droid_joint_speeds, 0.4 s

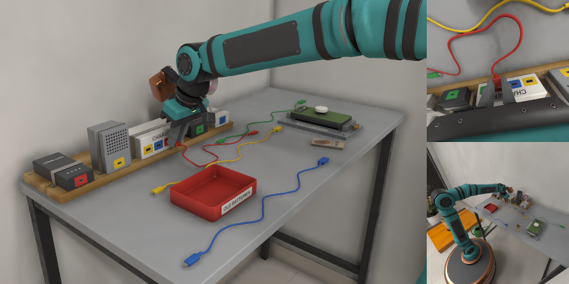R joints 13 -2 109 3 50 -7, 697 -145 53, 39 -6 -92, 13 99 -1, 16. Camera 131 576 431, 49 -78 -39, -85 -53 0

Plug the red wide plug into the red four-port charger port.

[0.00, 0.03, -0.03, 0.00, 0.00, 0.00, 1.00]
